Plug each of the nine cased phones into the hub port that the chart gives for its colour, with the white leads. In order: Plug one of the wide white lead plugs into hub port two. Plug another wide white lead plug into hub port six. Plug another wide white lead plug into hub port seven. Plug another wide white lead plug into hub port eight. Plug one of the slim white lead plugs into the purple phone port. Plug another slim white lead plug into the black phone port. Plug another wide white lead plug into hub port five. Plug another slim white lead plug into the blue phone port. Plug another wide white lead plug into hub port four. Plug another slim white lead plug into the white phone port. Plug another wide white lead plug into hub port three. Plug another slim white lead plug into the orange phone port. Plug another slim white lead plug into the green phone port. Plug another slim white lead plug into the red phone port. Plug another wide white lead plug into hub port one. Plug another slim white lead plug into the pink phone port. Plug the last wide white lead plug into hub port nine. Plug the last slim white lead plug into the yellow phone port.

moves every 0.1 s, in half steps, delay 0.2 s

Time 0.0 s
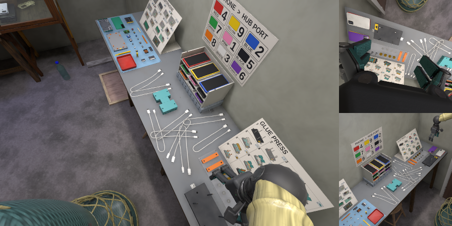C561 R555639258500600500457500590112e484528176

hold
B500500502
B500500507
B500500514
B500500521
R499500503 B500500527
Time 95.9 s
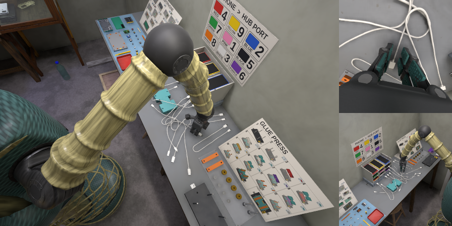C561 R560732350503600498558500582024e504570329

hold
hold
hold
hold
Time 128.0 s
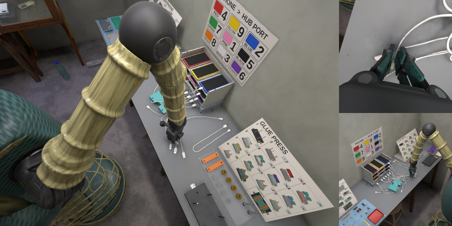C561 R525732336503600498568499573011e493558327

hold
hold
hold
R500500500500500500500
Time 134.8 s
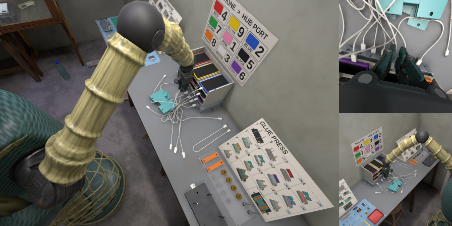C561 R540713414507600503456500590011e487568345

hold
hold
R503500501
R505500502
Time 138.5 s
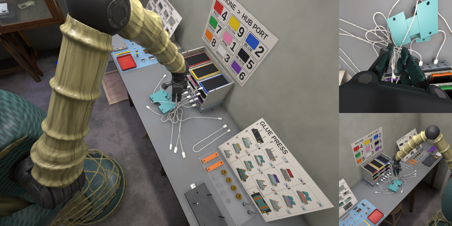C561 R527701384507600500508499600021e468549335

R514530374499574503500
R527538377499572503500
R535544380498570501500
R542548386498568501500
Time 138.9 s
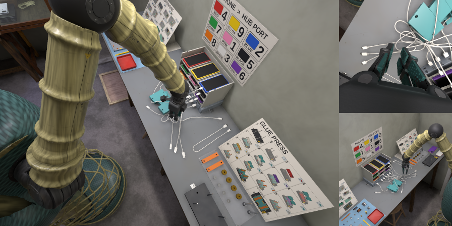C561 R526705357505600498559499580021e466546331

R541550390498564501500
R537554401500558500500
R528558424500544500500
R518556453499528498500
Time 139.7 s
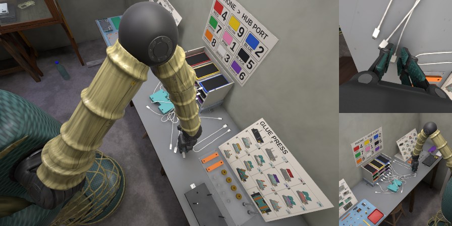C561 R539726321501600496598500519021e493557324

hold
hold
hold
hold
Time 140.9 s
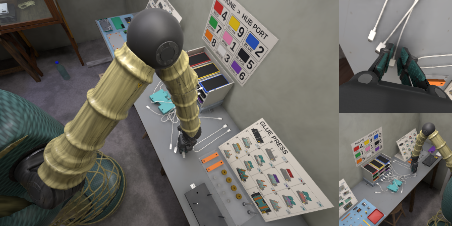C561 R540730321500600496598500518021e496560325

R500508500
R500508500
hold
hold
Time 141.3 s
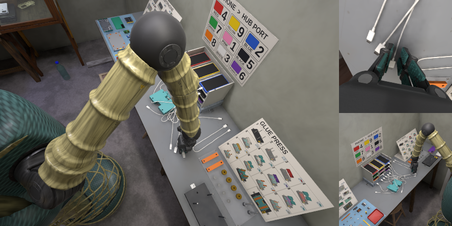C561 R540732321501600496598500518021e498561325

R498504501498500501490
R498504501498500501490
R498504501498500501480
hold
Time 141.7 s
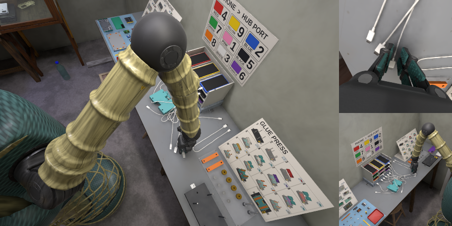C561 R540732321501600496598500518020e498561325

hold
hold
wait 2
R498484501e489488494
R498460501e469472494
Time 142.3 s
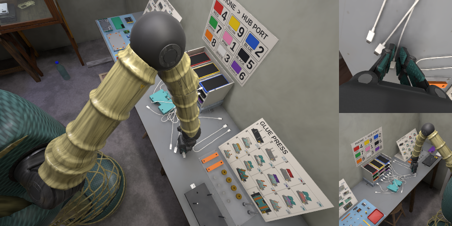C561 R540732321500600496598500517015e498562326

R499422498
R496392502
R491380515500494500500
R486382532499484498500
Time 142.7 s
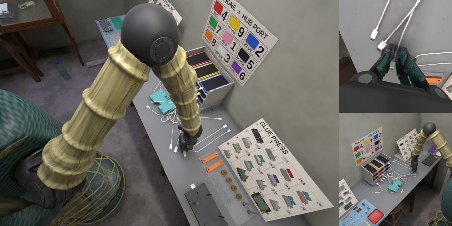C561 R540724321500600496598500518015e491556324

R477400562497470499500
R467420589498458501500
R460440607498448501500
R458454613498444501500
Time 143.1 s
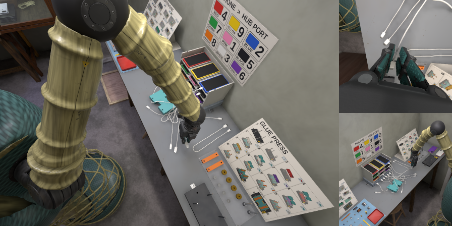C561 R537699328502600496596499529015e467543325

R457464615498442501500
R456474620500442500500
R456488624500442500500
R456498624500440500500
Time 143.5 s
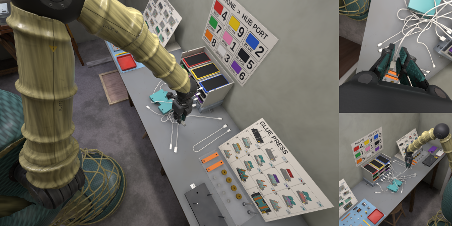C561 R528688352504600495577500564015e451540329

R458510623500440500500
R460518622502440499500
R462528624502442499500e526524530
R467534624502440499500e535532535
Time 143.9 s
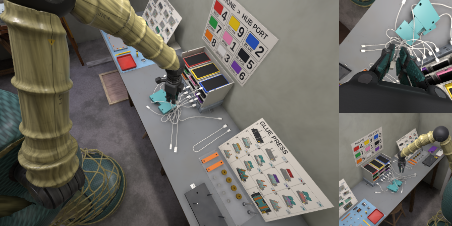C561 R520687375507600495547501588015e447542334

R479546621502440499500e543542544
R493560612502442499500e555554550
R516578596503446501500e573566553
R536592578504452500500e583576551
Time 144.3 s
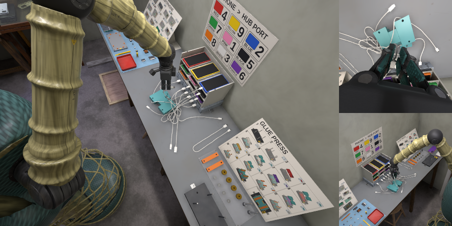C561 R512695404509600499499501600015e452549343

R553600562504462498500e588582546
R561596550504472498500e583584540
R556582539502480499500e569576533
R550566528502490499500
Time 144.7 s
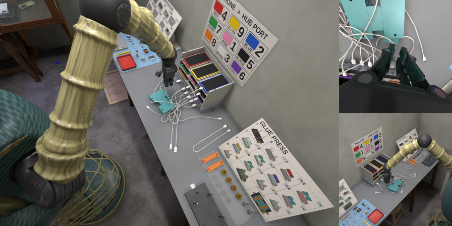C561 R518713421509600502465501594015e469565354

R537544519
R522526510
R511512504501498497500
hold
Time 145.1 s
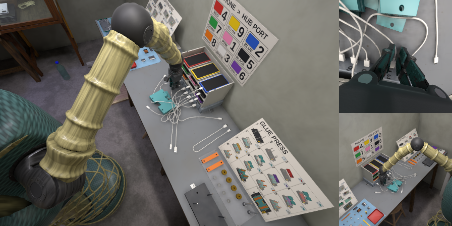C561 R529727428508600503457500590015e480579360

hold
hold
R503500501
R503498503
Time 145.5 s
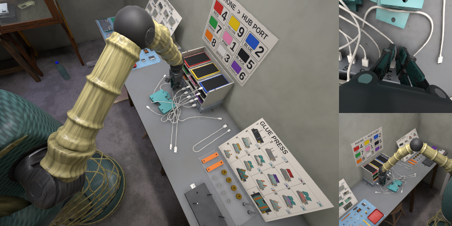C561 R530729429509600504456501590015e481580361

R506498504
hold
R503500501
R503500503
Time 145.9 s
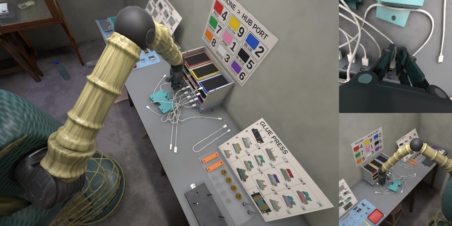C561 R531729429509600504456501590015e481581361

R506500504
R508498503
R508498503
R507498506
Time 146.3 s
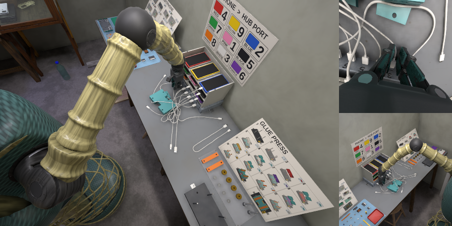C561 R532729430509600504456501590015e482581361

R509498505
R511498506502500499500
R511498506
R514498507
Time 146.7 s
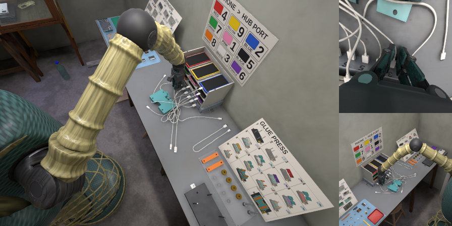C561 R533729430508600503456501590015e483582361

R515500509
hold
hold
R501498502
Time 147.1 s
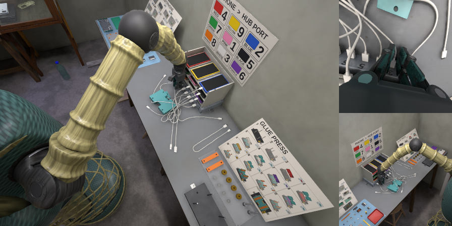C561 R534728431508600503456500590015e484583361

R497498499
R496498500
hold
hold
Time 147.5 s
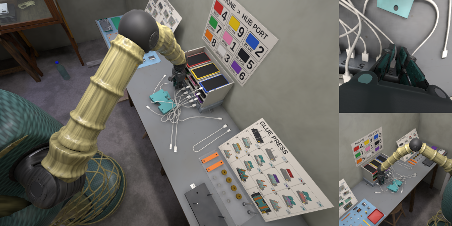C561 R534729431508600504456500590015e484582361

R500498500
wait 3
R498498501500500500510
hold
hold
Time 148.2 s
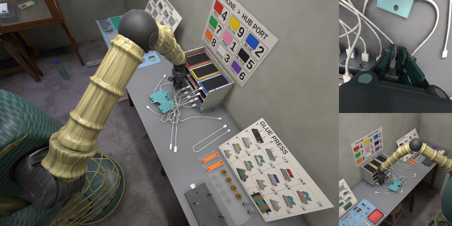C561 R534729431508600504456500590015e484583361

R499500498
R494496496
R482480493
R463466496500492500500
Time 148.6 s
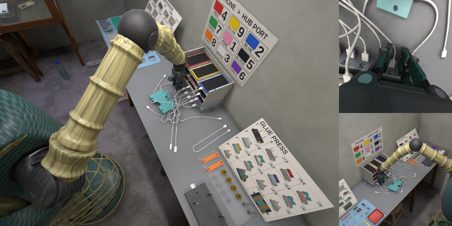C561 R534728431508600504456500590025e483582361

R438456514499474503500
R420462537497456503497
R422484565495440504500
R431510576493436505500
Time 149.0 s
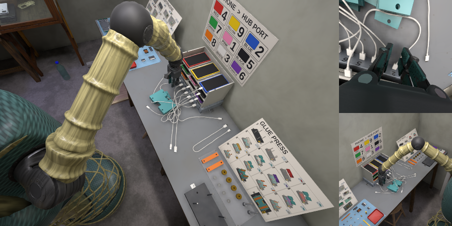C561 R524721432507600505445500583024e480576359

R448530566495444504500
R464536547497460503500
R481532521499480503500
R492524508
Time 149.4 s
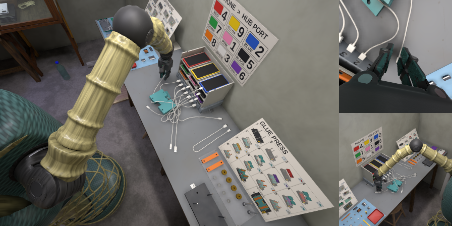C561 R511724446503600503415501553022e480581362

R500512500
hold
hold
R500500500
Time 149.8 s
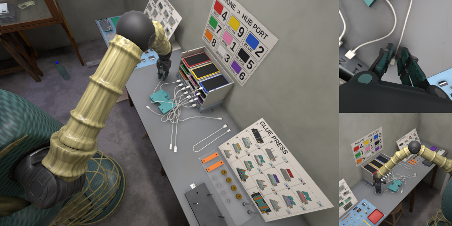C561 R509728448502600503412500548022e481586365

hold
hold
R500500500
R499504503
R499508503
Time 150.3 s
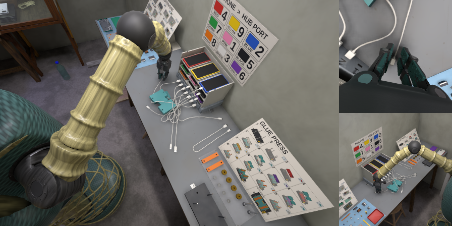C561 R509728448502600503412500548022e481586365

R499512503
R500510500
R500510500
R500510500
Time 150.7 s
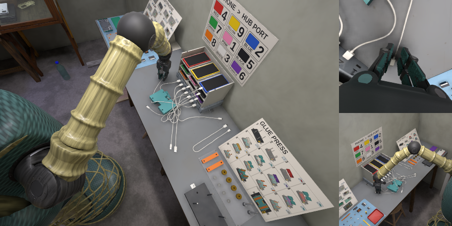C561 R509730449502600503413500548022e481587366

R500510500
R499508498
hold
R499506498500502500478
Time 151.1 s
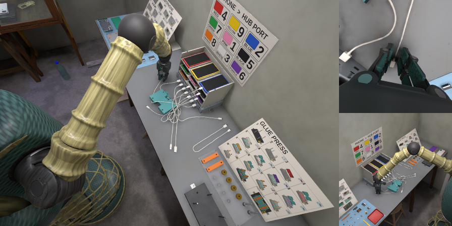C561 R509732449502600503413500548022e482589367

hold
hold
hold
hold
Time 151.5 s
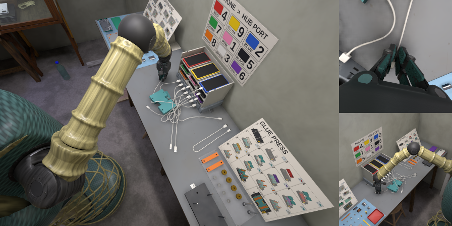C561 R509732449501600503413500549011e482589367

hold
R492490492
R483478481
R468474466502500499500
R456480454502502499500
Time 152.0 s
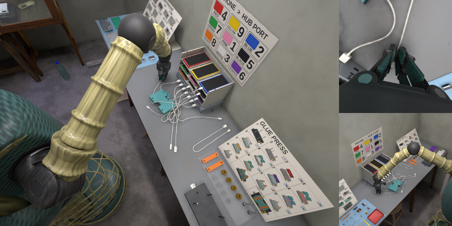C561 R509732448501600503413500549011e481588366

R456490454
R460496459500502500500
R448496451500504500500
R430494441500504500500
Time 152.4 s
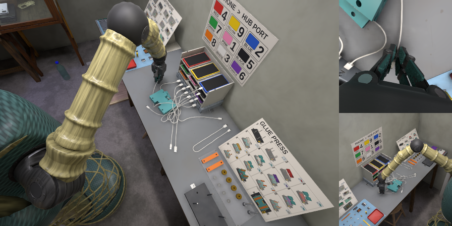C561 R501728439503600504413500550011e476579363

R424492442500504500500
R431492452500504500500
R443494464500504500500
R453492473500504500500
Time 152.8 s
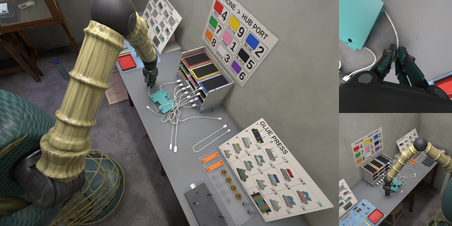C561 R487727428503600505415500553011e467570360

R453476468500508500500
R453454462500512500500e461452465
R471436465500516500500
R494430476500518500500
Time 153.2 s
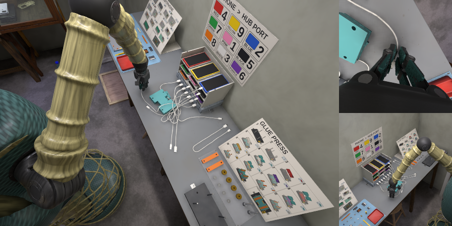C561 R477725421504600505416500555011e457563358

R510438489500516500500
R523450497500514500500
R543448503500520500500
R566446510500528500500
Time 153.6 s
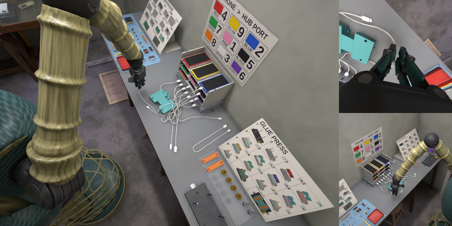C561 R473710415505600506425500566011e451552348

R591470523502530499500
R608504538501530497500
R614532546501528497500
R610544548501524497500
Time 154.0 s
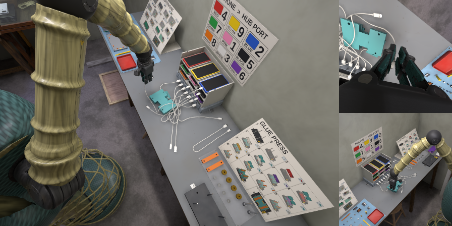C561 R484701416506600505436500577011e453550344

R608542547503518497500
R603536546503512497500
R590528541501508497500
R572520534
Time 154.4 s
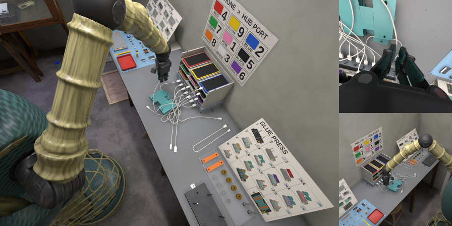C561 R511708427507600504453500588011e465563354

R550510524
R529504516
R514502507
R503502503501500497500
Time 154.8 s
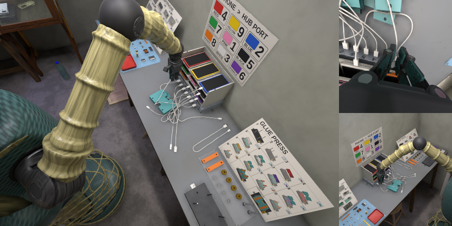C561 R527713435508600504456500590011e474573359

hold
hold
hold
hold
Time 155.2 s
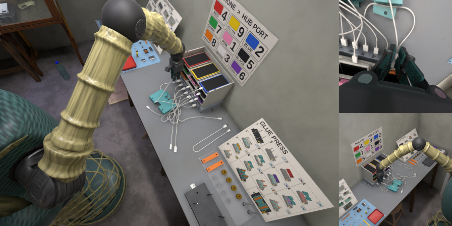C561 R529713436509599504456500590011e475574360

hold
R503500501
R506498504
hold
R503500503
R503500503
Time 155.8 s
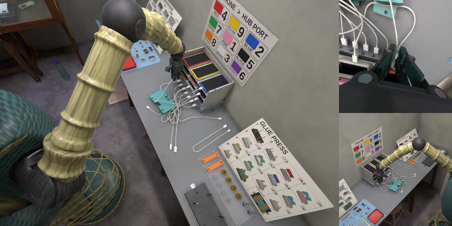C561 R529713436509599504456500590011e475574360

R503498503
R505498502
R505498502
R506498504
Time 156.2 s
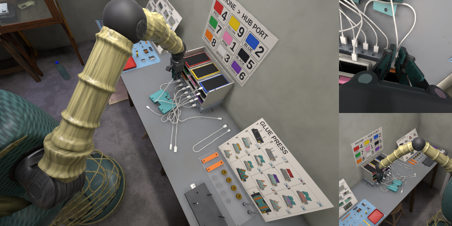C561 R530713437509599504456500590011e475575360

R508498503
R511498504
R511498506
R512498508
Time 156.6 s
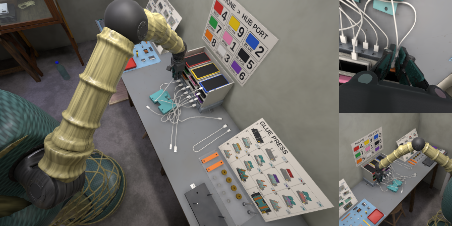C561 R531713437509600504456500590011e476576360

R514498507
hold
hold
hold
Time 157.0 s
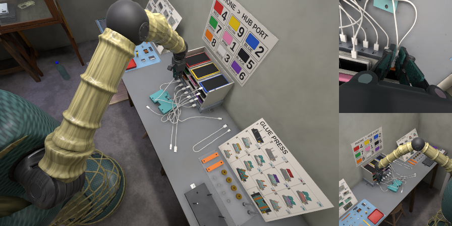C561 R532713438508600504456500590011e477576360

R503500501
R497500499
R495500498
hold
